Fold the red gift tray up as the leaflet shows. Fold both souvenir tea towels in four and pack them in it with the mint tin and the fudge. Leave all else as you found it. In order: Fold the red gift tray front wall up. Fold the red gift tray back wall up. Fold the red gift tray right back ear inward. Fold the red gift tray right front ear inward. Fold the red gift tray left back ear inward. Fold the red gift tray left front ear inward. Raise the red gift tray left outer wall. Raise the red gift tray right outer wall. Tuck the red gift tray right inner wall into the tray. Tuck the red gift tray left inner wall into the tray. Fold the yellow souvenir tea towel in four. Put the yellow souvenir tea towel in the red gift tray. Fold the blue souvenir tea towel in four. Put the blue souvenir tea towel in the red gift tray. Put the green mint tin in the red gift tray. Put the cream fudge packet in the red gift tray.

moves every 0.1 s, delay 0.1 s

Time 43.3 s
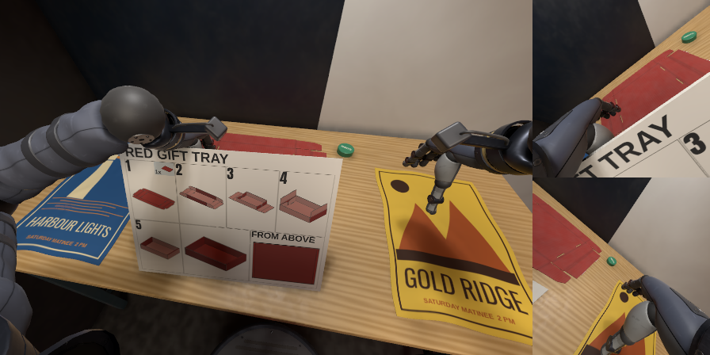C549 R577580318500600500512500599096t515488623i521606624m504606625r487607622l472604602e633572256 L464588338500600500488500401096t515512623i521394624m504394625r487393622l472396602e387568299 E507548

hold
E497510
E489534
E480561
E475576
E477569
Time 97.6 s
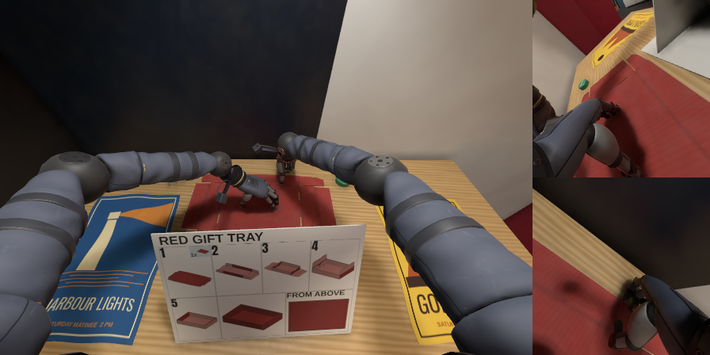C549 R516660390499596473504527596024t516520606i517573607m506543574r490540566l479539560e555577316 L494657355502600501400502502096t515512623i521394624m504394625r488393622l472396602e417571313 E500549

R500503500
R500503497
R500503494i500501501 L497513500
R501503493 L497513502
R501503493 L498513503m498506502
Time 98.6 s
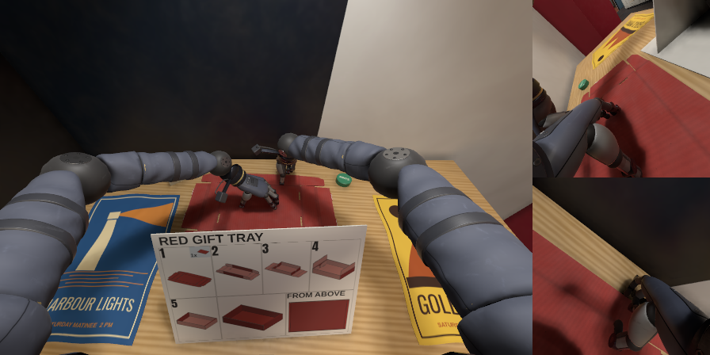C549 R515657386499596473504527596029t516520606i516583610m506543574r490540566l479539560e561573317 L494657355502600501400502503096t515512623i521394624m506393625r488393622l472396602e417572312 E500549

R501489493i501485496 L497513500
R501487495i500497499
R501490496i499503500 L497513500
R500495498i499505501
hold
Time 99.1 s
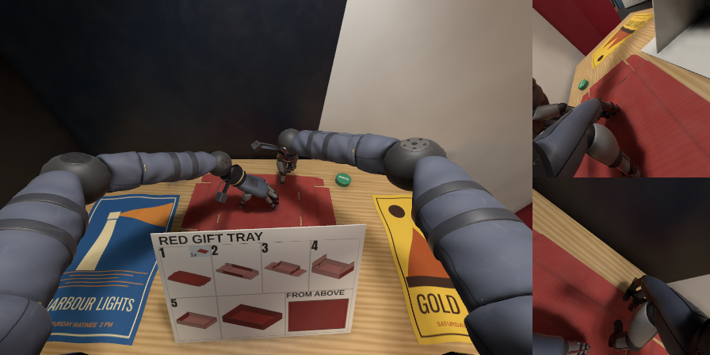C549 R515651382499596473505527596023t516520606i517572607m506543574r490540566l479539560e567568318 L494657355502600501400502503096t515512623i521394624m504394625r488393622l472396602e417572313 E500549

R500501501 Lm497506503
hold
R502502502
R510502504501500500500 L498509500
R518502505502500500500 L498506500
R522502505503500500500e518495497 L499502500
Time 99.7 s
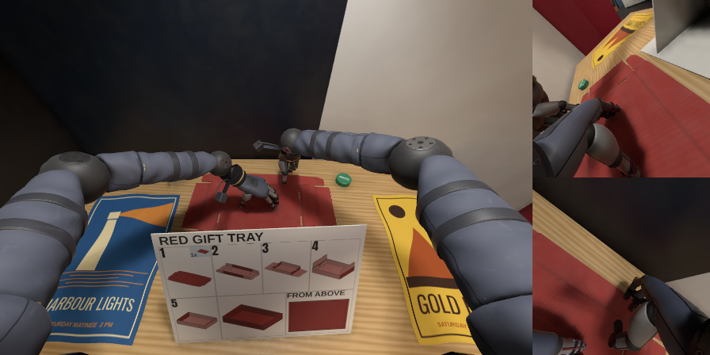C549 R518651382499597474505526596024t516520606i516574608m506543574r490540566l479539560e569567317 L494656354501600501400501503096t515512623i521394624m503393626r487393622l472396602e417571313 E500549

R523502504503499500500e518494497 L501499499m499507502
R523501503504499500500 L508492497500501503500e507485505
R522500503504500500500 L516486494
R522500503503500500500 L524488493m501498499
R523500502503500500500 L528496495499501501500m502495498
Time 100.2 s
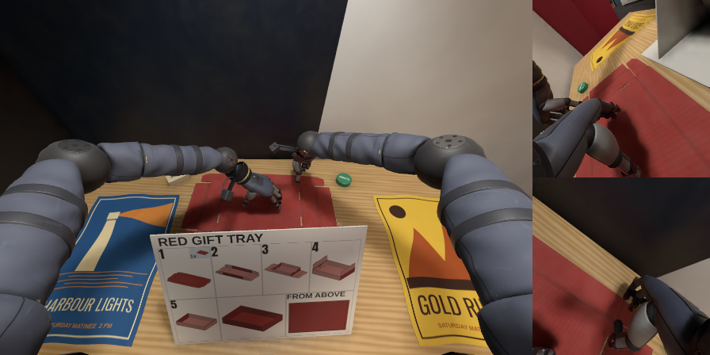C549 R530651384499598480504520598024t516520606i516574608m506543574r490540566l479539560e579565315 L498652352498600501400498504096t515512623i521394624m502400628r487393622l472396602e419566314 E500549

R523501503504500500500 L529500497m502494498
R522501503504500500500 L529500498500500500500e523498505
R522501503503500500500 L529500498
R521501502503500500500 L528500497
R514503502 L528500496
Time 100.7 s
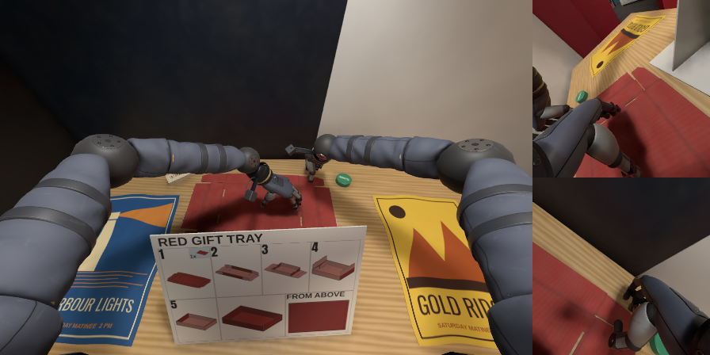C549 R542651386499599487504513599024t516520606i516574608m506543574r490540566l479539560e587564312 L514652350498600500400498504096t515512623i521394624m504394626r487393622l472396602e431565317 E500549

R507505501 L527500498
R503506502 L519504499
R503506501 L510507499
R502506501 L505508499
R503506501 L505508499e509503500
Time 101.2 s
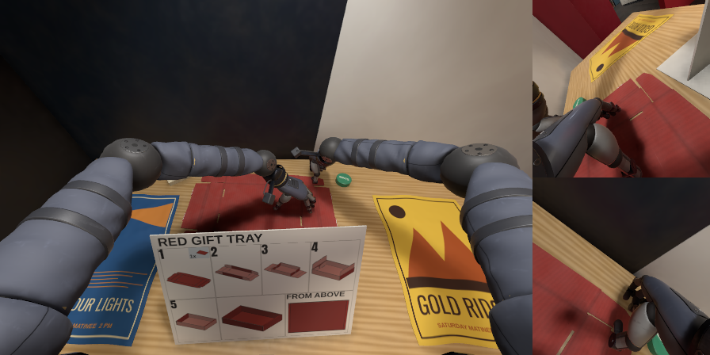C549 R546654386499599488504512599024t516520606i516574608m506543574r490540566l479539560e589566311 L524654349498600500400498504096t515512623i521394624m504394626r487393622l472396602e441568317 E500549

R503506501 L504507499e507502500
R504505501 L502506501
R503505501 L501507500
R503505501 L500508499
R503507501e497500501 L500510499
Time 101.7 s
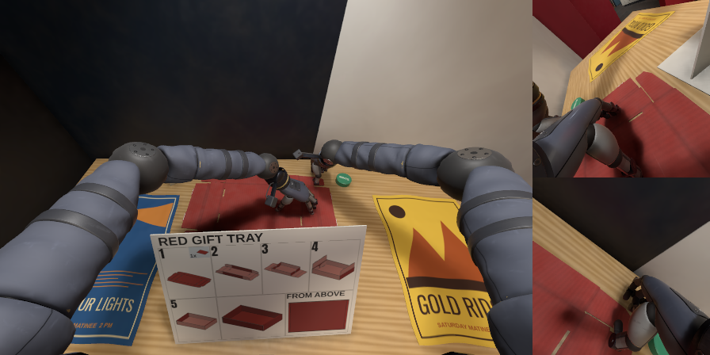C549 R548657387499599488504512599024t516520606i516574608m506543574r490540566l479539560e589568311 L526656350499600500400499504096t515512623i521394624m504395625r487393622l472396602e444570317 E500549

R504507501e497500502 L501512500
R503504502e499502501
Lm499497501
R501502502 Lm498496501
Lm498495501
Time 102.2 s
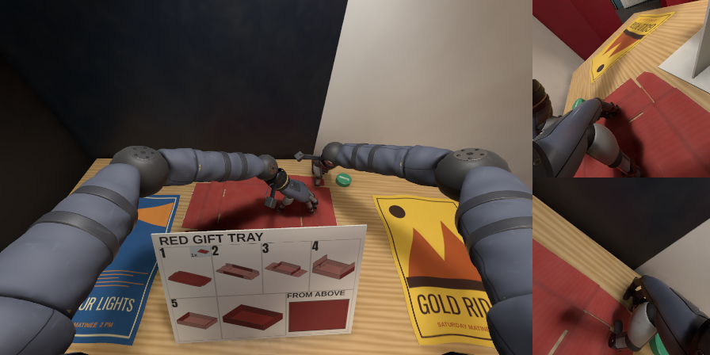C549 R549659388499599488504512599024t516520606i516574608m506543574r490540566l479539560e589569312 L527657350501600501400501504096t515512623i521394624m505396624r487393622l472396602e443572317 E500549

hold
R501504501 Lm498494501
R501506501 Lm497494501
R501507501 Lm497493501
R500507501
R500505498 Lm497492501
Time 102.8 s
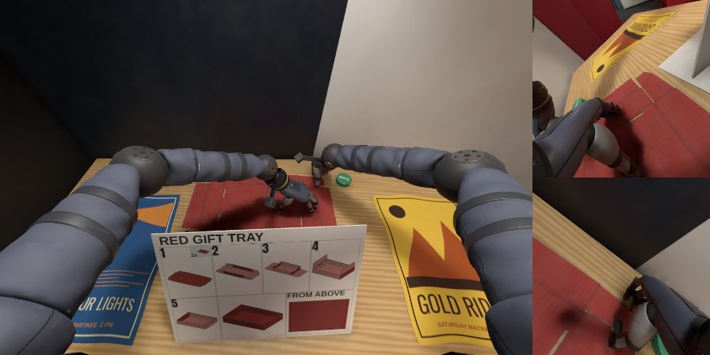C549 R549660388499599488504512599024t516520606i516574608m506543574r490540566l479539560e588570312 L527657350501600501400501504096t515512623i521394624m505396625r487393622l472396602e443572317 E500549

R500503495 L500511499m497492501
R501503494 Lm497491501
R502502495
R502501496
R502499498499500499500 Lm497490499
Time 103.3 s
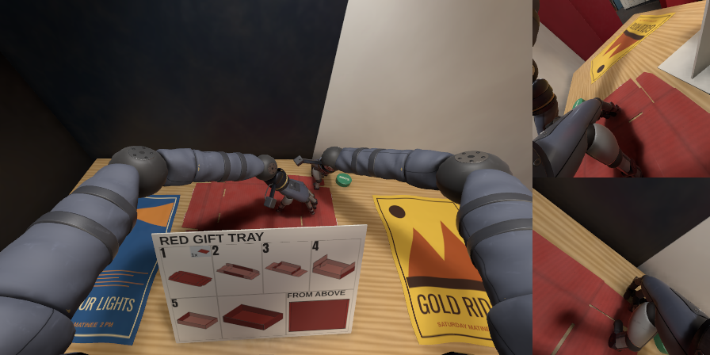C549 R549661385499599488504512599025t516520606i516576608m506543574r490540566l479539560e590570311 L527656350502600501400502504096t515512623i521394624m504396626r487393622l472396602e443572317 E500549

R501497500499500497500i501496500
R500496500499499495500i501495499
R499498500i501494499
R499500500500500499500
R500501500i501493498
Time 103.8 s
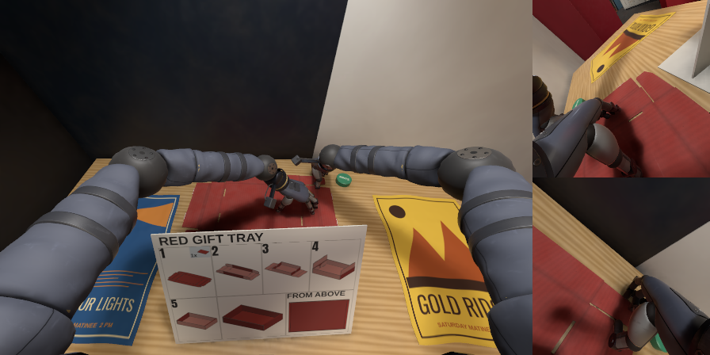C549 R549659384505599488504512599026t516520606i516578609m506543574r490540566l479539560e590568311 L527657350502600501400502504096t515513623i521394624m503389625r487393622l472396602e443572317 E500549

Ri501492498 Lm499500501
Lm499501501
Ri501491498 Lm499502501
Ri501491497 Lm499504502
Lm499505502
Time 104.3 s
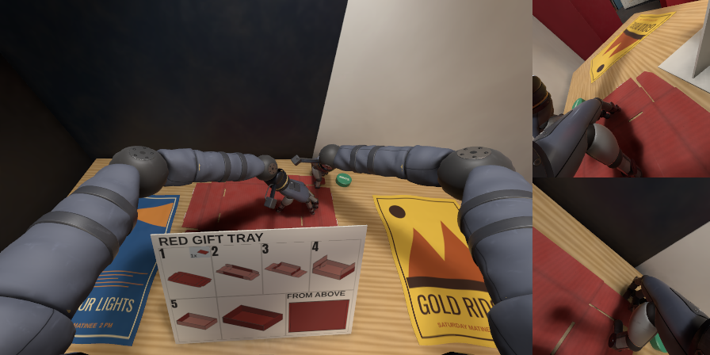C549 R549659384505599488504512599025t516520606i516576608m506543574r490540566l479539560e589568311 L527657350501600501400501504096t515513623i521394624m503388624r487393622l472396602e443572317 E500549

R499500499499499498500i501491497 Lt500498501m500505502
R498496498499499495500 Lm500506502
R497494498500499494500i501490497 Lm500507503
R496493498500499493500 Lm500508503
R494493498499499493500 Lm500509503
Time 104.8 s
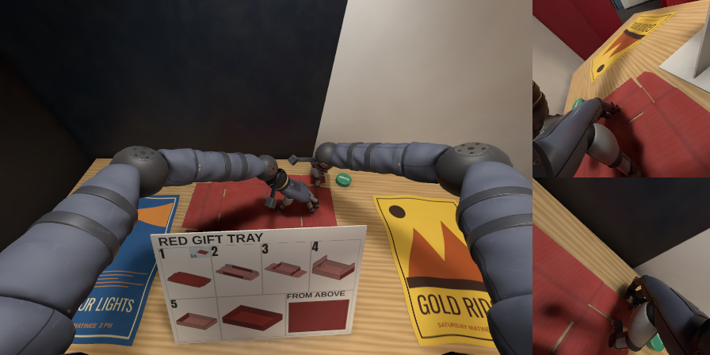C549 R548656384512599488504512599025t516520606i516575608m506543574r490540566l479539560e588566312 L527657350502600501400502504096t515513623i521394624m504389624r487393622l472396602e443572317 E500549

R494493499499499493500 Lt500498501m500510503
R495496499499499495500i502491496e491493504 Lm500510503
Lm500511503
hold
R498502498 Lt499498501m500512503
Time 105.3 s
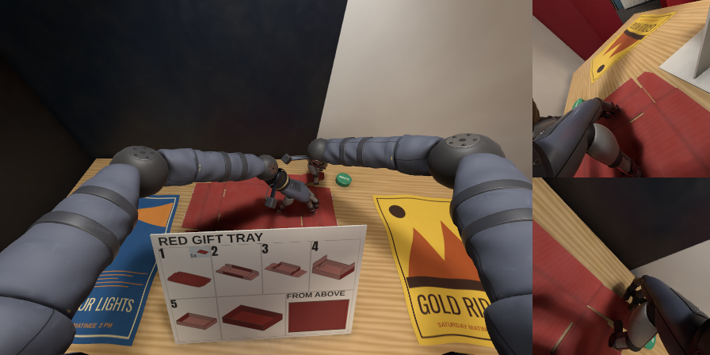C549 R547653385520597488505512599024t516520606i517573607m506543574r490540566l479539560e584563314 L527657350502600501400502504096t515512623i521394624m504390625r487393622l472396602e443572317 E500549

Ri501493498 Lm500513503
R497499498
R496495497497499500500i501493499 L497511499m500513503
R495493496495499500500i501494499 L497511500m500514503
R494492495494500500500 L497511500
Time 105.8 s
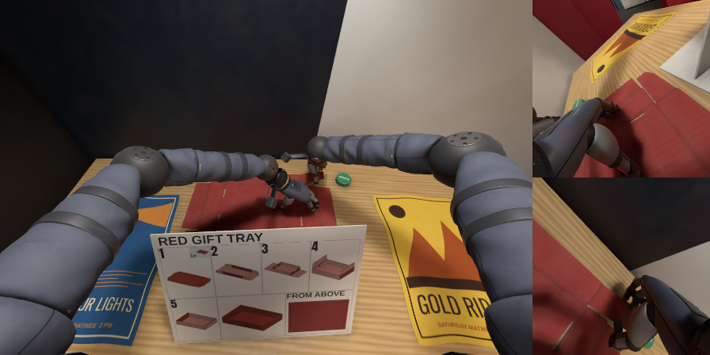C549 R546651384521597485504514599024t516520606i517573607m506543574r490540566l479539560e583562314 L527657350502600501400502504096t515512623i521394624m504391625r487393622l472396602e443572317 E500549

R495493493494500501500 L497512500m499514503
R496495493495499501500 L497512500m499514503
R498498494496499500500 Lm498514503
R499500496497500500500 Lm498515503
R499502497 L496512500
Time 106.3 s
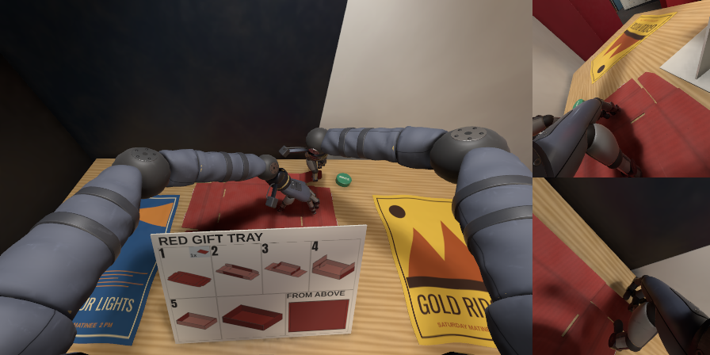C549 R545647382520596478504521598024t516520606i516574608m506543574r490540566l479539560e583560315 L528657351502600501400502504096t515512623i521394624m505392625r487393622l472396602e444573317 E500549

Lt500498500
hold
R499502495500500500500
R499501492502500500500 Lm497515503
R499500489503499500500 Lt500498501
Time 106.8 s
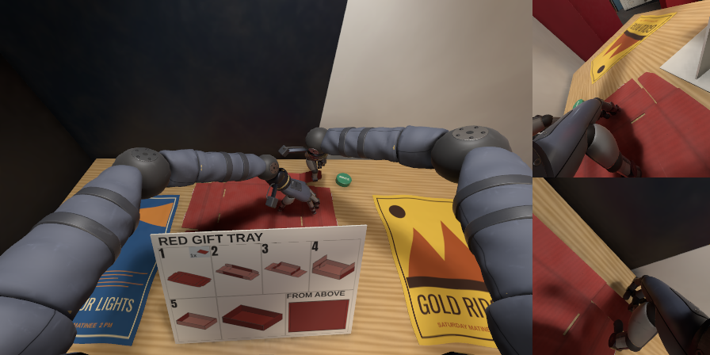C549 R544647381520596480504520598024t516520606i516574607m506543574r490540566l479539560e584559314 L528657350502600501400502505096t515512623i521394624m505393625r487393622l472396602e444573317 E500549

R499501488503499500500 Lm497515503
R500502488503500500500 Lt501497501
R500503488502500500500 Lm498515503
R500504490501500500500e505495498 Lt501497501
Ri501493499 Lt501497501
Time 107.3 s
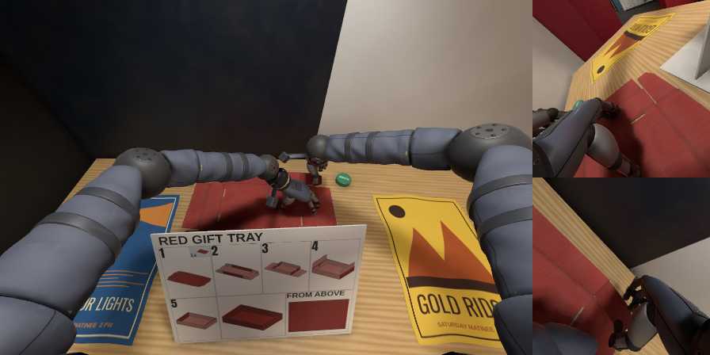C549 R544645377520597486504513599024t516520606i517573606m506543574r490540566l479539560e588557313 L528657351502600501400502505096t515511623i521394624m504393625r487393622l472396602e444573317 E500549

Ri501494500
Lt501497500
hold
R500505501i500496500
R501505505
